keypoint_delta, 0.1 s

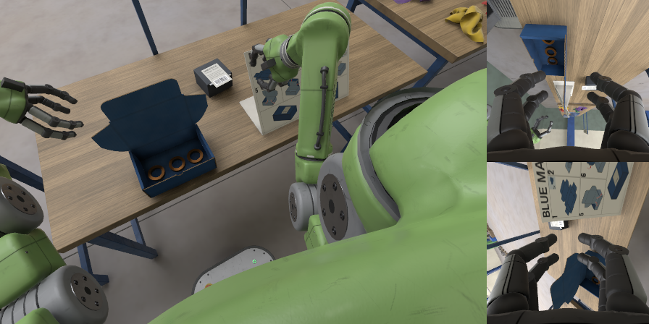R 52 439 503, -31 76 57, 37 65 -67, 32, tips 18 -24 146, 18 24 147, -18 24 147, -18 -24 147. L -437 471 374, 51 82 26, -48 2 88, 68, tips 18 42 147, 18 -42 147, -18 -42 147, -18 42 147. Base. Camera 1552, 0 89 46, 100 0 0

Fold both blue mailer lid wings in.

R499500501499498502503504496t500500500i500500500m500500500r500500500 L499500501499501503503500495t500500500i500499500m500500500r500500500 B484498500
